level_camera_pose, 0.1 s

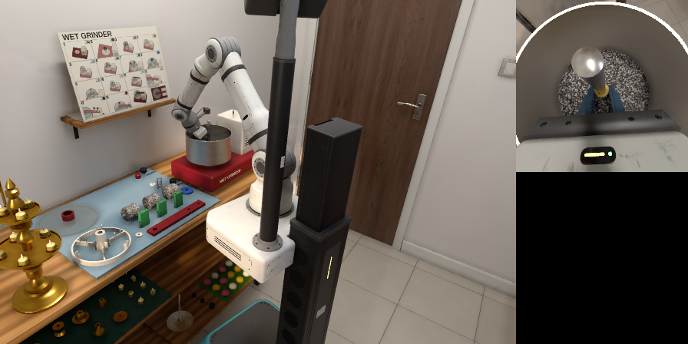R -185 675 1538, 42 83 36, 65 0 -76, 24. Base. Camera 1611, 3 46 89, 100 -6 0
R454669635542583536565500424024 B500500500

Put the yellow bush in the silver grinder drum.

R454670635542583536565500424021
